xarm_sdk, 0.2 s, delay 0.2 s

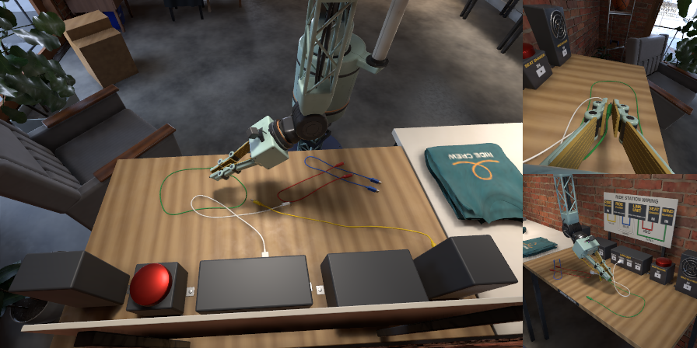R 759 132 112, 63 -50 -60, -62 -79 1, 10. Camera 982 574 770, -40 -42 -82, -71 70 -1
arm.set_servo_cartesian([758.6, 131.6, 111.9, 179.2, -53.3, -37.5])
arm.set_gripper_position(50)

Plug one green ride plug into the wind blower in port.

arm.set_servo_cartesian([834.8, 89.0, 121.1, 180.4, -54.1, -18.6])
arm.set_gripper_position(0)
